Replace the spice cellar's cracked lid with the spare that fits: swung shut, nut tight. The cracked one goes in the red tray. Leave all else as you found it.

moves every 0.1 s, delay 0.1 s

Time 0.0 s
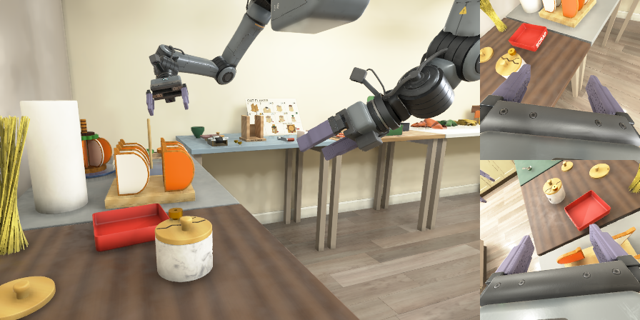C511 R447507481519559421402517489094e480471592 L538525407428553545566530569094e596411368

hold
B500502505
B500507518
B500513535
B500519550
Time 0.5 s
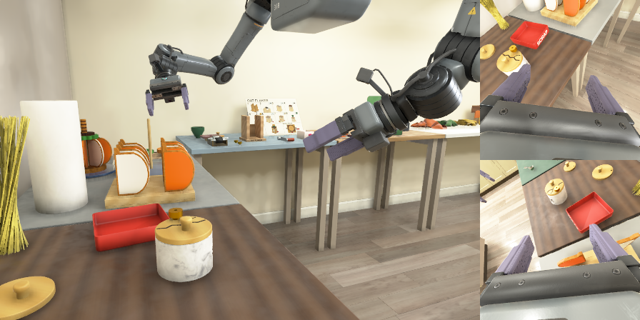C511 R448507475522559422402517485094e479471589 L542525404427553543563530571094e600411368

B500523560
B500525565
B500525564
B500522558
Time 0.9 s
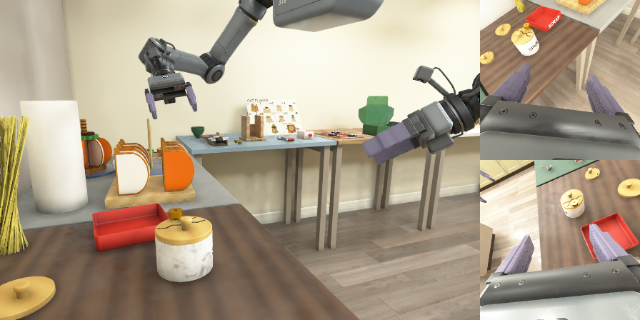C511 R458507450534559426406517470094e470471565 L562525395421553530551530580094e627411368

B500517547
B500512532
B500506514
hold
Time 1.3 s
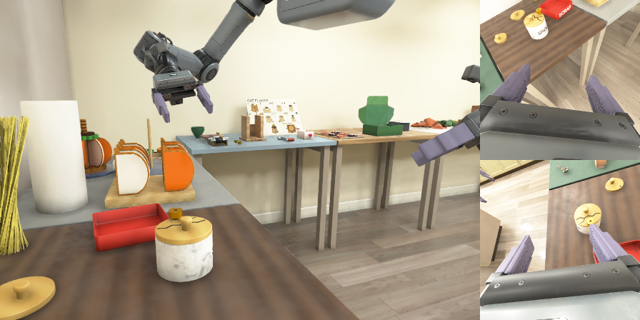C511 R472507428545559433412517456094e465471544 L583525389417553518538530587094e650411373

hold
hold
hold
hold
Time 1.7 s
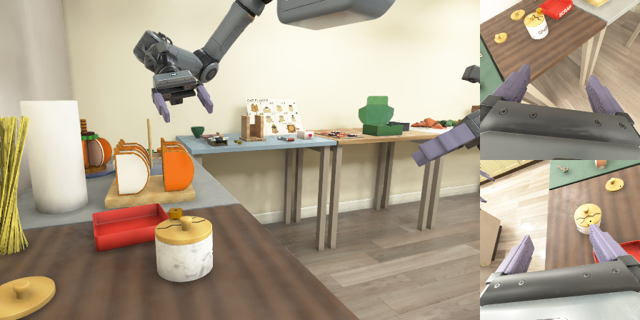C511 R472507428545559432412517456094e465471544 L582525389417553518539530587094e651411373

R499497496503501502460 L491496498501501500500
R499493491506503503460 L480492495502502500500
R498488484508505505460 L467487491503504500500
R498485481511507507500e484488473 L459483491505505500500
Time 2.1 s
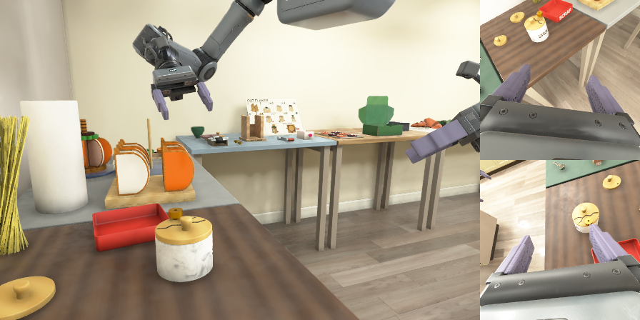C511 R471505426541564435410517460087e464470541 L577523388418553521541529587094e650410372

R497483479513507508468e475477467 L455480489505505500500
R496482479514507508500e471469460 L453480489505506500500
R497483479515508507500e473464455 L453480489506506500500
R498483479515508506500e477460450 L453480489506506500500
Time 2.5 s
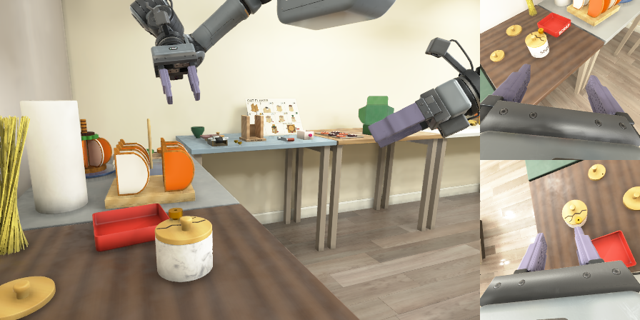C511 R470498416526580446404512473048e455462527 L556514383420551532548522585094e649409371

R498482479515508506500e482455448 L453480488505506500500
R497481480516508505500e488450446 L453480489505506500500
R498481480516508505500e494443445 L454480489505505499500
R499481480515507505500e499434447 L454481489505505499500
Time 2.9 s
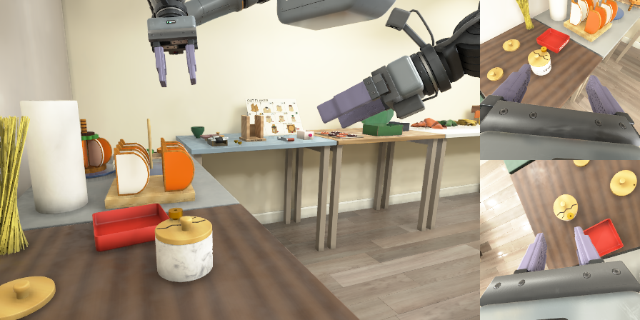C511 R470491408514591461401509486048e447442505 L538506379423548542554516582094e646419370

R499481480515507504500e508431448 L454481488506506499500
R498481481516508504500e521435448 L453481489506506499500
R498481482516508503500e532441449 L453480489505506499500
R499482483514507503500e540450454 L454481489505506499500
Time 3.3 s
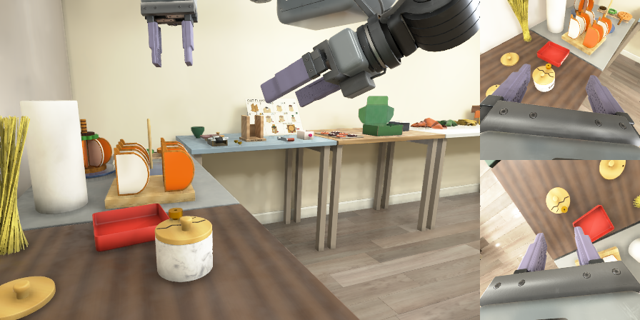C511 R469483399504598483400504499048e451414482 L517498373427544552561508579094e633435368

R499486487510505502500e538464465 L455481489505505499500
R499490491507503501500e529478477 L459482490504505500500e449503489
R499495496 L469487494503504500500
L478490494502502500500
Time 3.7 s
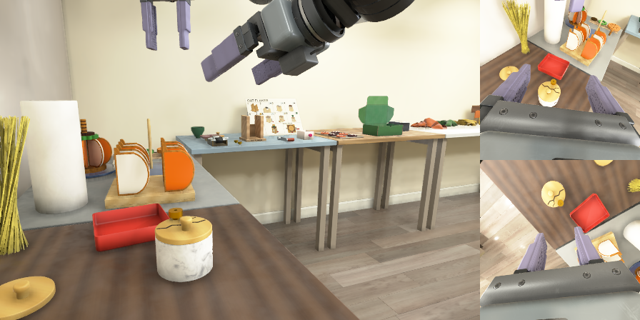C511 R469476393500600500400500508048e466397466 L496488368433540562569502573094e610441362

L490497498
hold
hold
hold
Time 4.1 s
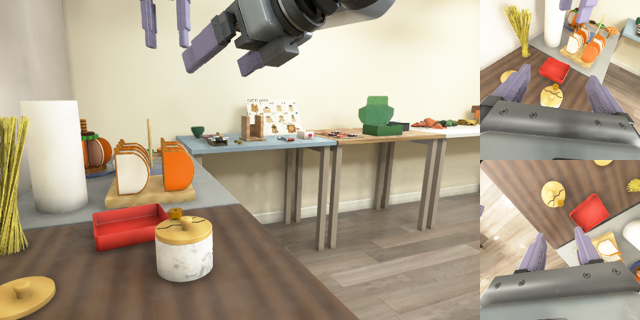C511 R469476393500600500400500508048e468397465 L492487367434539564569500572094e602440361

hold
R500502500 L500503500
R500506500e500506500 L500507500e498506500
R500511500e500511500 L500511500e499512500
R500515501e500515500 L500515500e500516499
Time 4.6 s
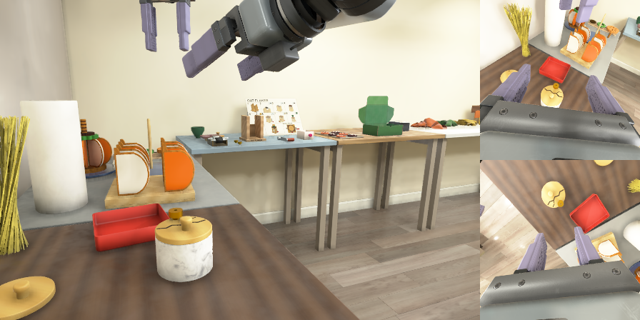C511 R469478393500600500400500508048e468398465 L492489367433539564569500572094e602441361

R500518500e500518500 L500518500e500518499
R500522500e500521500 L500522500e499520500
R500524500e500521500 L500523500e498520500
R500521500e500519500 L500521500e499519500
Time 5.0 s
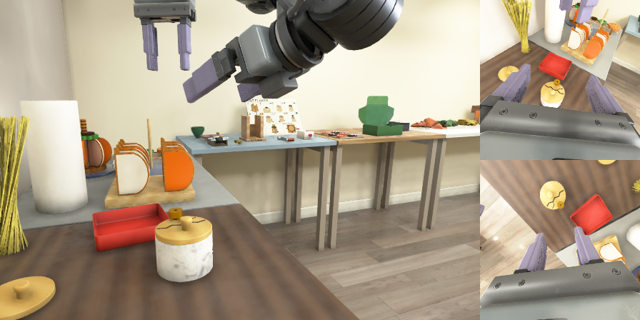C511 R469487393500600500400500507048e468406465 L492498367433539564569500572094e602449361

R500518500e500518500 L500519500e499519500
R500517500e500517500 L500517500e499518500
R500517500e500517500 L500517500e500516499
R500517500e501518500 L500517500e500517499
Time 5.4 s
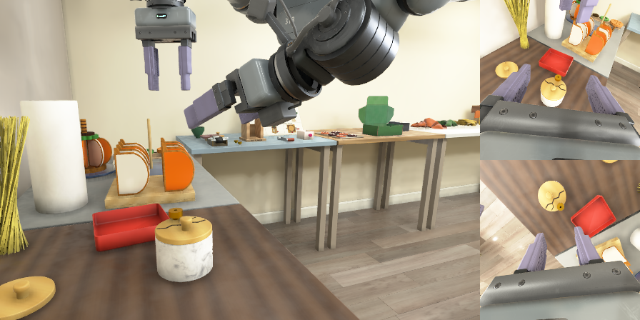C511 R469496393500600500400500508048e467414465 L492506367433539564569500572094e602457362

R500517500e501518500 L500517500e500518499
R500517500e501518500 L500517500e500519499
R500519500e500519500 L500520500e499520500
R500518500e500518500 L500518500e499518500
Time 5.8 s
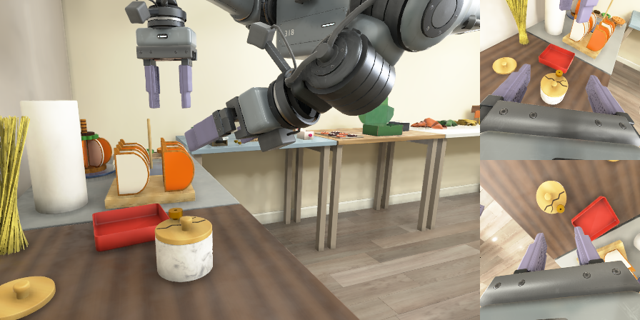C511 R469503393500600500400500507048e468422465 L492514367433539564569500572094e602465361

R500518500e500517500 L500517500e499517499
R500518500e500518500 L501518500e500517499
R500517500e501517500 L501517500e500517499
R500517500e501517500 L500517500e499517499
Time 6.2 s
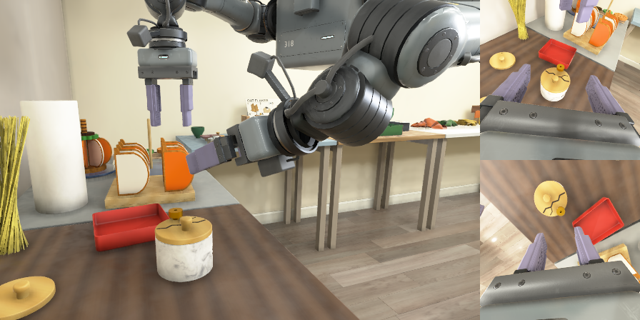C511 R469511393500600500400500507048e467430465 L492521367433539564569500572094e602473362

R500517500e500518500 L499518500e499518499
R500518500e500518500 L500518500e499519500
R500516500e500517500 L500516500e500517500
R500516500e501516500 L500516500e500516499
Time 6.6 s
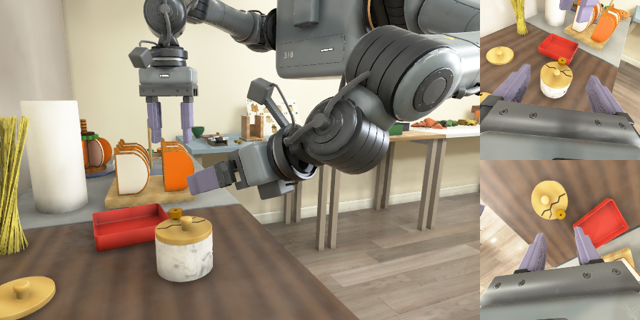C511 R469519393500600500400500508048e467438465 L492530367433539564569501572094e602481362

R500517500e500517500 L500517500e500517499
R500518500e500518500 L500518500e499518500
R500517500e500517500 L500517500e499517500
R500516500e500516500 L500516500e500516499
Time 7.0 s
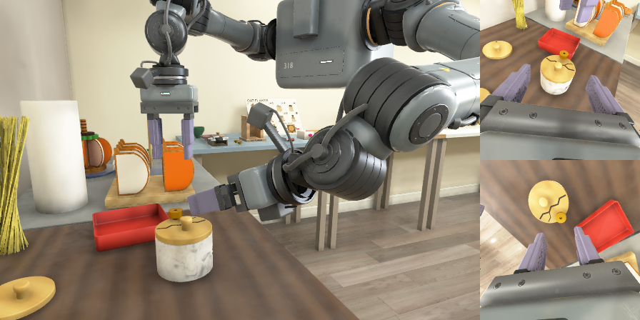C511 R469527393500600500400500507048e467445465 L492537367433539564569500572094e602489362

R500516500e501517500 L500516500e500517499
R500518500e500518500 L500518500e500518499
R500519500e500519500 L500519500e499519500
R500517500e500517500 L500517500e499518500
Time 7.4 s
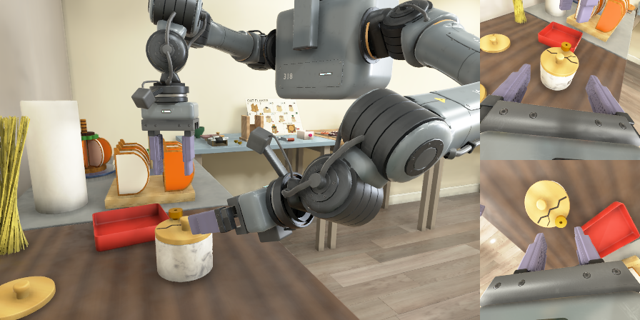C511 R469535393500600500400500507048e468453465 L492545367434539564569500572094e602496361

R500516500e500516500 L500516500e500517499
R500515500e501516500 L500515500e501517499
R500513500e501516500 L501513500e501517499
R500508500e501511500 L500508500e500512499
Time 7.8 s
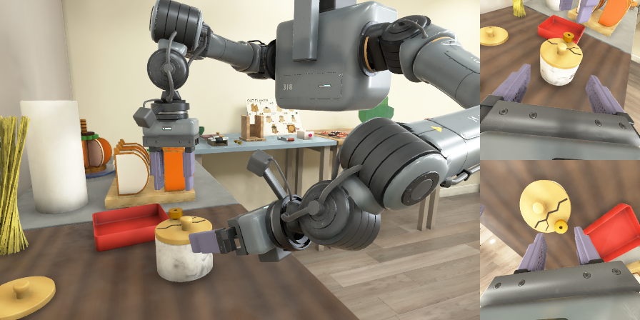C511 R469542393500600500400500508048e468461465 L492552367433539564569500572094e602504361

R500504500 L500504500e500505499
hold
hold
R500501500500522500500e502494499 L495507506
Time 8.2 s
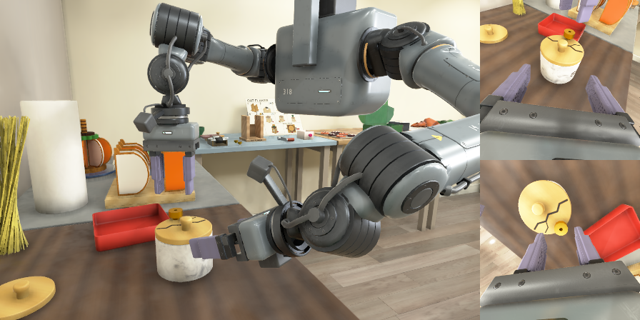C511 R469543393500600500400500507048e467463465 L492554367433539564569501572094e602507361

R500501500500543500500e503485500 L490514511
R500500501500549500500e503482501 L487519515501501499500
R500500501500550500500e503486500 L485519516
R500500500500550500500e504486500 L484515516
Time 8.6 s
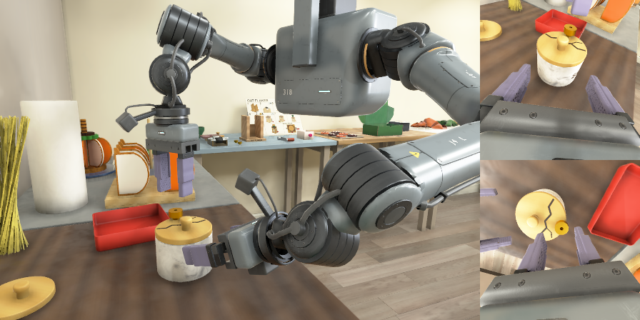C511 R469543393500600500422500563048e468458465 L487560372434539565570499572094e599510362

R500500500500550500500e503491500 L485512515
R500500500500551500500e501498500 L487510513
R500500500500551500500e500499500 L489507511
R500500499500550500500e500501500 L493503506
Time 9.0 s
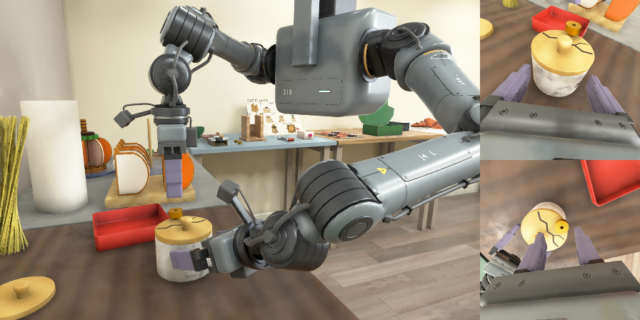C511 R469543393500600500488500599048e469455465 L481565378434539565570499571094e594514365

R500501500500550500500e500501500 L498501502
R501501500500550500500e500500500 L500500500
R500500500500550500500e500500500
R500500500500550500500e500501500
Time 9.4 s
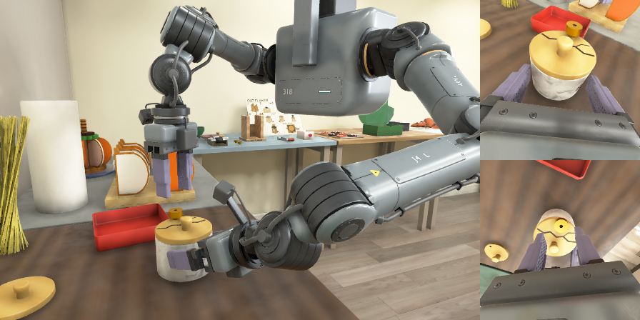C511 R469543393500600500560500580048e469455465 L480565379434539564570499572094e592515365

R500500500500550500500e500501500
R500500500500551500500e500500500
R500501500500551500500e500500500
R500501500500550500500e500500500
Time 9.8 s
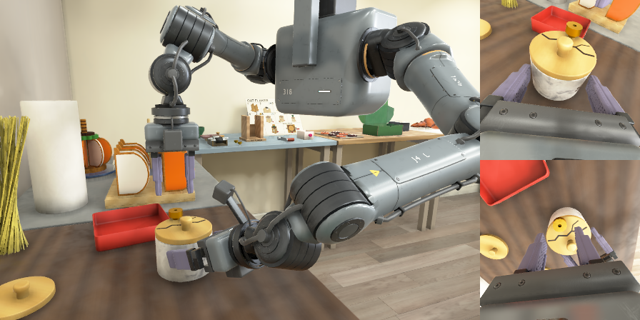C511 R469543393500600500599500515048e470455465 L480565379434539564570499572094e592515365

R500500500500550500500e500498501
R500500500500550500500
R500501500500547500488
R499509501500529500500e496510501
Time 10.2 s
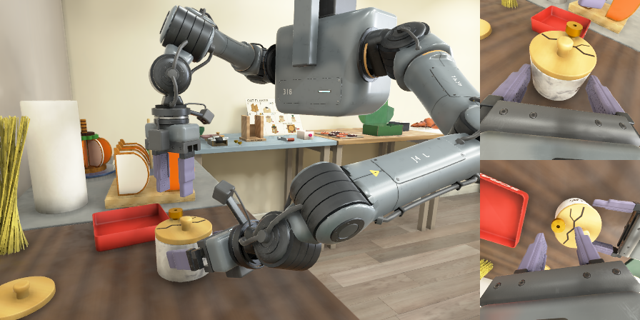C511 R469543393500600500582500443048e469456465 L480565379434539564570499572094e592515365

R499517502500510500500e497507501
R500521503e497511500
R500521502e498513499
R499518500e499511499
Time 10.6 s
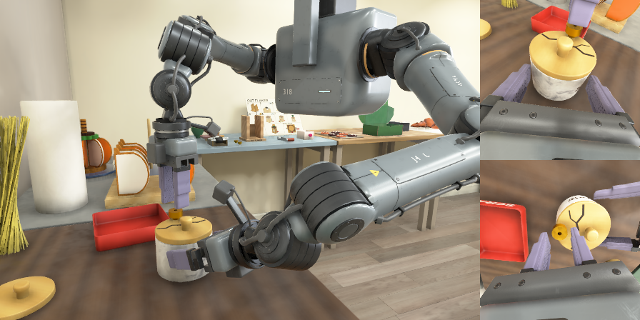C511 R468551394500600500571500430036e468460465 L480565379434539564570499572094e592515365

R500515500e500508499
R500509500
hold
hold
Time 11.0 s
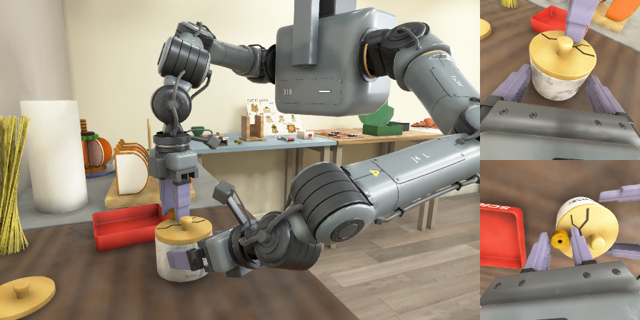C511 R468556394500600500571500430036e468464465 L480565379434539564570499572094e592515365

R500500500
hold
R501500501
R501500501500500500464
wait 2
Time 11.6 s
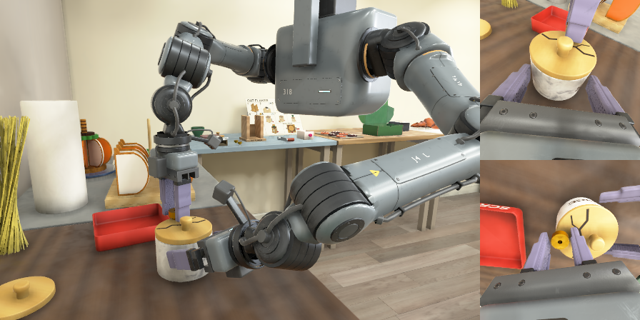C511 R469556394500600500571500430036e468464465 L480565379434539564570499572094e592515365

hold
hold
hold
R501500500500496500500
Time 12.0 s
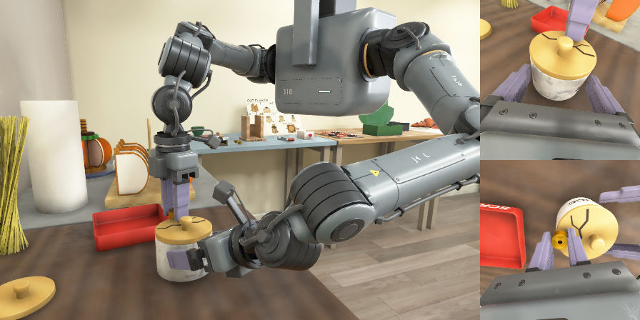C511 R469556394500600500571500430027e468464465 L480565379434539564570499572094e592515365

R501500500500477500500
R501500500500456500500
R500500500500447500500
R501500500500445500500e506485498
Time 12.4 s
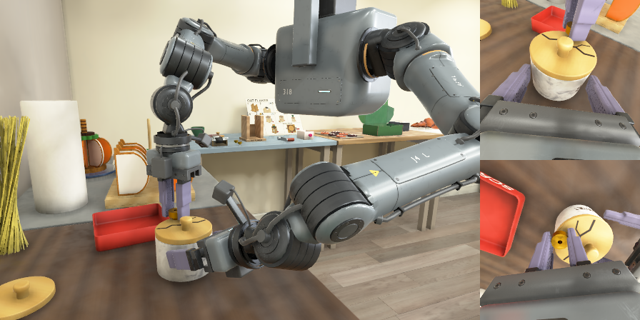C511 R468556394500600500595500468027e468462465 L480565379434539564570499572094e592515365

R501500500500445500500
R501500500500446500500e503494499
R501500500500446500500e500500500
R501500500500445500500e501501499
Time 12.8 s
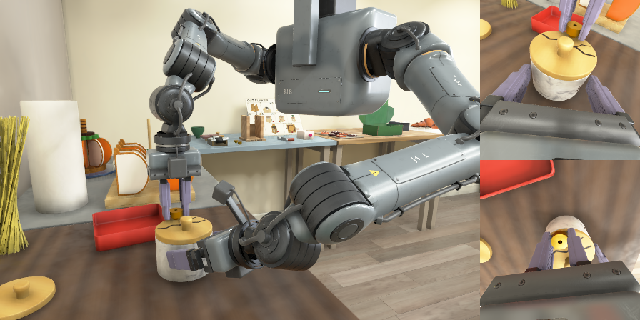C511 R468556394500600500587500549027e470457464 L480565379434539564570499572094e592515365

R501500500501445500500e501499500
R501500500501445500500e502499499
R501500500501446500500e500501500
R500500500500446500500e500503499
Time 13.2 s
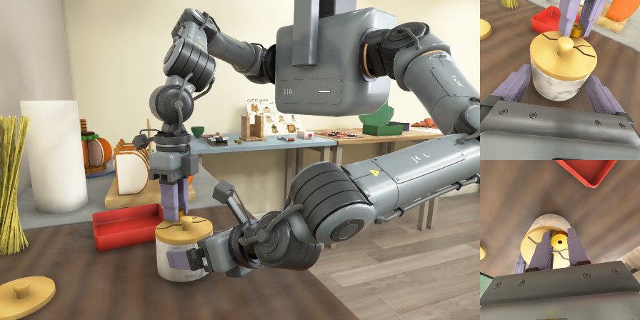C511 R469556394500600500522500597027e470457464 L480565379434539564570499572094e592515365

R500500500501445500500e501502499
R500500500501445500500
R500500500500445500500e501500499
R500501500500445500500e499503500
